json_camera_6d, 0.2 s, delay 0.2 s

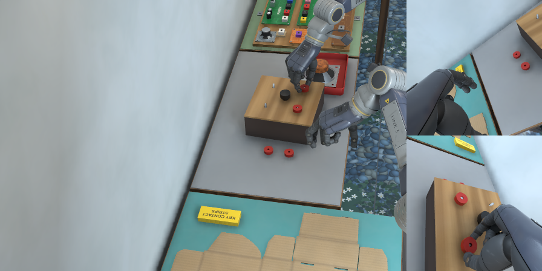R 303 -149 1883, 11 73 67, -80 47 -38, 11, tips 13 28 124, 15 64 125, 6 44 68, -10 40 61, -21 40 55. L 327 17 1561, 10 73 67, 98 4 -20, 84, tips 15 3 125, 24 -96 125, 7 -96 125, -10 -40 66, -21 -39 59. Base. Camera 1288, -10 -73 -67
{"right": {"position": [0.303, -0.149, 1.883], "rotation": [0.593, 0.497, -0.633, -0.798, 0.467, -0.382], "gripper": 0.011, "thumb": [0.013, 0.028, 0.124], "index": [0.015, 0.064, 0.125], "middle": [0.006, 0.044, 0.068], "ring": [-0.010, 0.040, 0.061], "little": [-0.021, 0.040, 0.055]}, "left": {"position": [0.327, 0.017, 1.561], "rotation": [0.171, -0.679, 0.714, 0.980, 0.041, -0.196], "gripper": 0.084, "thumb": [0.015, 0.003, 0.125], "index": [0.024, -0.096, 0.125], "middle": [0.007, -0.096, 0.125], "ring": [-0.010, -0.040, 0.066], "little": [-0.021, -0.039, 0.059]}, "base": [0.000, 0.000, 0.000]}

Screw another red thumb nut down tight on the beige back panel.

{"right": {"position": [0.305, -0.148, 1.881], "rotation": [0.074, 0.669, -0.740, -0.992, 0.127, 0.016], "gripper": 0.000, "thumb": [0.018, 0.042, 0.121], "index": [0.017, 0.050, 0.121], "middle": [0.006, 0.044, 0.065], "ring": [-0.010, 0.041, 0.058], "little": [-0.021, 0.041, 0.052]}, "left": {"position": [0.327, 0.018, 1.561], "rotation": [0.171, -0.680, 0.713, 0.980, 0.041, -0.196], "gripper": 0.084, "thumb": [0.015, 0.003, 0.124], "index": [0.024, -0.096, 0.125], "middle": [0.007, -0.096, 0.125], "ring": [-0.010, -0.040, 0.067], "little": [-0.021, -0.039, 0.060]}, "base": [0.000, 0.000, 0.000]}
